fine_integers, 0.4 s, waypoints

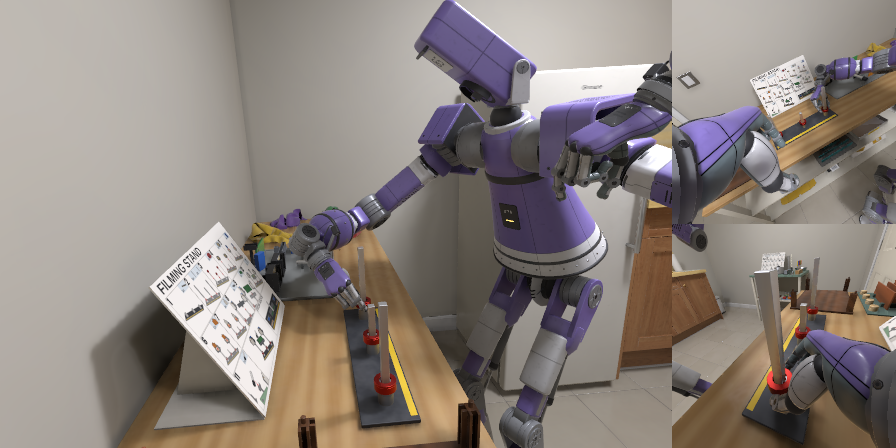R 437 -115 853, -56 19 -81, 32 95 0, 23, tips 15 21 124, 15 74 125, 6 44 74, -10 41 66. L 259 294 1163, -13 -22 -97, -86 50 0, 29, tips 15 -16 124, 15 -78 125, 7 -43 74, -10 -40 66. Base. Camera 857 626 1283, -43 -87 -25, -89 46 -6
43705,-11453,85335,-4138,-24850,-1354,2302,1486,2071,12405,1501,7380,12546,607,4365,7388,-990,4051,6566,25946,29389,116315,14515,-25291,1827,2947,1476,-1601,12401,1482,-7761,12520,664,-4335,7415,-980,-4024,6621,0,0,0

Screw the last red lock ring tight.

43637,-11500,85413,-9682,-23511,-3125,479,1649,3826,12028,1713,5412,12048,607,4365,7087,-990,4052,6266,25885,29384,116320,14505,-25286,1847,2944,1416,-1550,12400,1479,-7769,12521,665,-4324,7379,-995,-4009,6541,-7,-2,1
